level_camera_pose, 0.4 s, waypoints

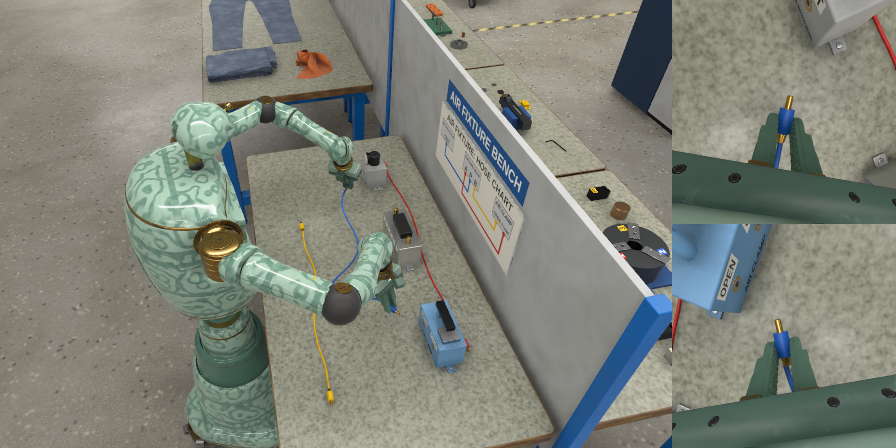R 121 1183 901, 22 95 -21, -69 0 -72, 15. L 9 1184 1465, 12 96 26, 90 0 -44, 15. Base. Camera 1281, -2 69 73, 100 3 0
R530796475522595479431500428015 L502796616512596526590500456015 B500500500

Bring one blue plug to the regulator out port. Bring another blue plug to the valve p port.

R527797508528596490464500407000 L504797623523596518563499422000
